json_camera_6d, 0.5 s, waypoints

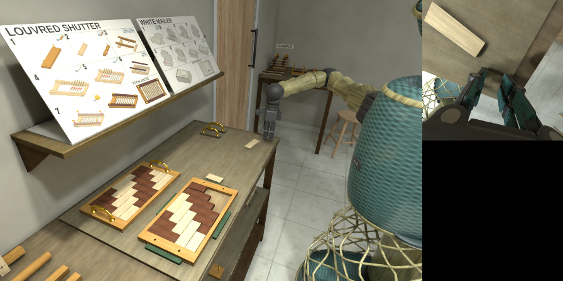R 302 -30 1309, -1 88 48, 32 -45 84, 32. Camera 634, 0 -88 -47
{"arm": {"position": [0.302, -0.030, 1.309], "rotation": [-0.948, -0.161, 0.274, 0.318, -0.448, 0.836], "gripper": 0.032}}

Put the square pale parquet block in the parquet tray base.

{"arm": {"position": [0.259, -0.036, 1.235], "rotation": [-0.993, -0.062, 0.099, 0.117, -0.473, 0.873], "gripper": 0.023}}
